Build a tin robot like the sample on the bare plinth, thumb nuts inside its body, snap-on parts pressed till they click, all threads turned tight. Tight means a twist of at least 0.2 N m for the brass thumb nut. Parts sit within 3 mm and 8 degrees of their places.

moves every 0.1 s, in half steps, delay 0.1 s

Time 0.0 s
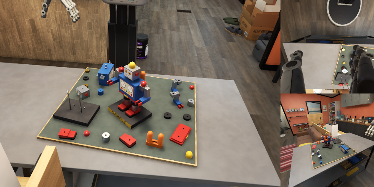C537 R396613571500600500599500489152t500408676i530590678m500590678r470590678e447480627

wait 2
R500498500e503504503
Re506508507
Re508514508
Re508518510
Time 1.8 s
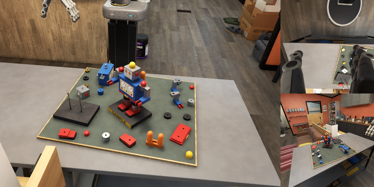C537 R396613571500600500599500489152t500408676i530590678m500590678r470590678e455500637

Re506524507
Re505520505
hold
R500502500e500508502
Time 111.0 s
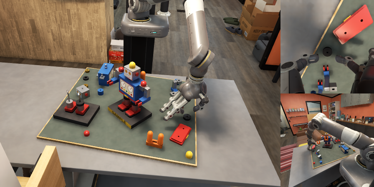C537 R566675449500600500404500473047t500464658i530624657m500534660r470618663e556560536

hold
hold
R498498500
hold
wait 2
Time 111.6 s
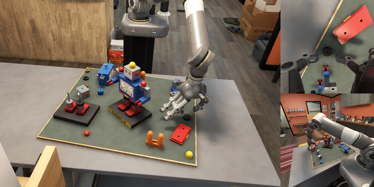C537 R565675449500600500404500473047t500464658i530624657m500534660r470618663e556560536

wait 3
R500506500t500501500m500498499r500506495
R500514500t500504499i500496503m500492497r500504497
R500524500t500501500i500500501m500497499r500505495
R500532500t500505498i500497503m500492498r500500499
R500534500t500500501i500502498m500503502r500503497
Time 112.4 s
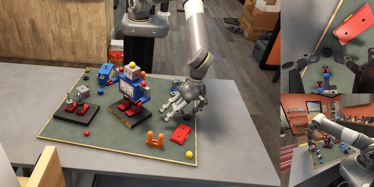C537 R565678449500600500404500472040t500466657i530622658m500529658r470622660e556562535

R500530500m500504502
R500520500t500498501
R500512500
Ri500501500
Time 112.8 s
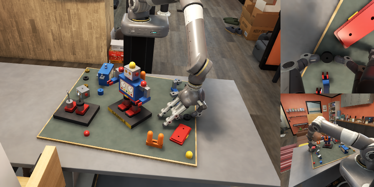C537 R565684449500600500404500473042t500466658i530624657m500532660r470625657e556565534

hold
hold
Rt500507500m500496501
hold
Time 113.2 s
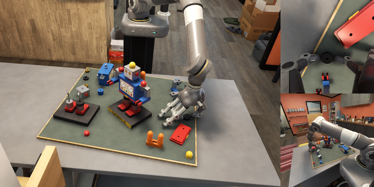C537 R565685449500600500404500473043t500465658i530625656m500532660r470625657e556565533

Rm500495500
Rt500504500m500495500
Rm500495500
Rt500502500m500495500
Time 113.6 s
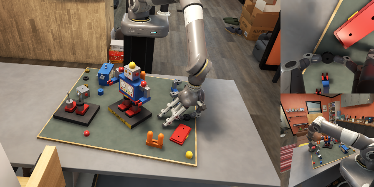C537 R565685449500600500404500473033t500472658i530625657m500528660r470625657e556565533

Rt500498500m500499500
Rt500500499i500498502m500497499r500497503
Rt500502498i500494505m500494497r500493506
Ri500491508r500493506
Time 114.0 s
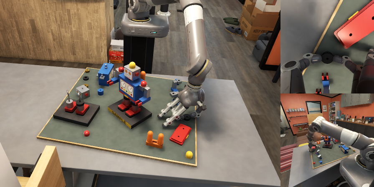C537 R565685449500600500404500473031t500472658i530624658m500526660r470624658e556565533

Rt500504499i500492507m500494498r500492506
Ri500492506r500492506
Ri500491507r500492506
Ri500491507m500494499r500492506
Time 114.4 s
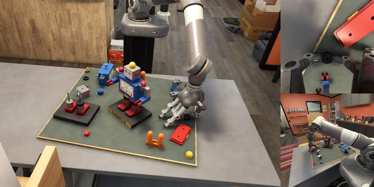C537 R565684449499600500404499473029t500473657i530617664m500525659r470617663e556565534

Rr500492505
Ri500493505r500492505
hold
R502498502t500505498m500493497r500492505
R502486502
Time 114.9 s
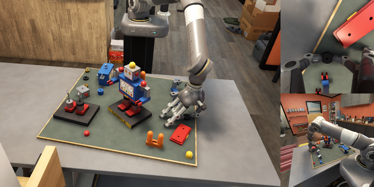C537 R565684449498600499404498473029t500473658i530614666m500525660r470613666e557565534

R502462502r500492505e497480509
R500434500r500492505
R500408500r500492505
R500392500r500491504
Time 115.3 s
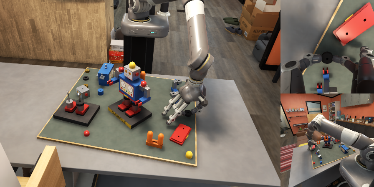C537 R565676449500600500404500473029t500473657i530608670m500525660r470604672e557561536

R500384500
R500382500
R496384503
R493388505
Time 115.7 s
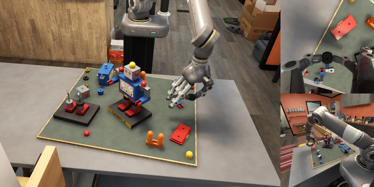C537 R566652449500600500404500473029t500473657i530608670m500525660r470595676e554549542

R482398515502498500500
R466412530502496500500
R449428549502496502500
R436442563500496502500
